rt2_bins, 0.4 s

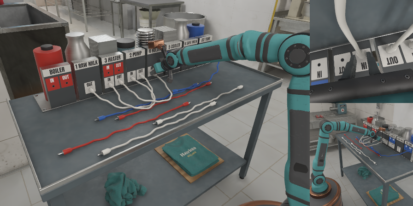R 855 363 65, 73 32 -61, -39 92 0, 26. Camera -299 642 568, 84 -21 -51, -23 -97 2

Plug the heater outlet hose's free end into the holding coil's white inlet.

0 129 128 125 129 127 128 194
